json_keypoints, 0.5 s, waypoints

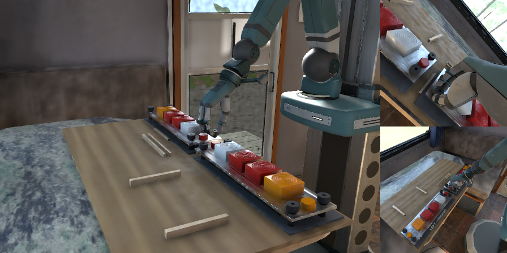R 483 53 381, 0 0 -100, 100 9 0, 15, tips 15 30 124, 24 60 125, 6 59 125. Base. Camera 941 862 681, -41 -86 -30, -90 43 0
{"arm": {"points": [482.9, 53.0, 501.1, 465.9, 51.3, 381.1, 500.4, 54.4, 381.2], "thumb": [15.4, 29.7, 123.9], "index": [23.7, 59.6, 124.9], "middle": [6.4, 59.2, 125.4]}, "base": [0.0, 0.0, 0.000]}

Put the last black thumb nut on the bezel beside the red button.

{"arm": {"points": [483.3, 52.9, 500.3, 463.1, 51.1, 380.3, 503.7, 54.8, 380.4], "thumb": [15.7, 27.0, 124.0], "index": [23.8, 62.5, 124.9], "middle": [6.6, 61.5, 125.1]}}
